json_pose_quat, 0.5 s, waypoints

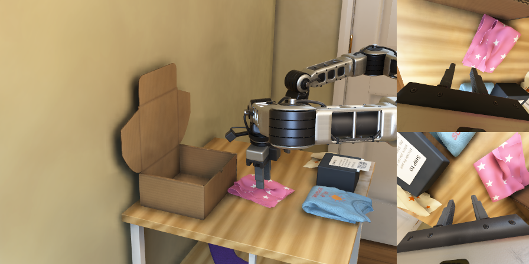R 455 34 108, 0 0 -100, 26 97 0, 39. L 410 255 90, 3 -16 -99, 23 -96 16, 36. Base. Camera -257 1237 652, 64 -69 -34, -74 -68 0
{"right": {"position": [0.455, 0.034, 0.108], "rotation": [0.000, 0.132, 0.991, 0.000], "gripper": 0.039}, "left": {"position": [0.410, 0.255, 0.090], "rotation": [0.081, 0.990, 0.117, 0.006], "gripper": 0.036}, "base": [0.000, 0.000, 0.000]}

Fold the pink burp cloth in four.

{"right": {"position": [0.462, -0.034, 0.128], "rotation": [0.000, 0.367, 0.930, -0.002], "gripper": 0.036}, "left": {"position": [0.409, 0.163, 0.056], "rotation": [0.006, 0.999, 0.047, -0.002]}}
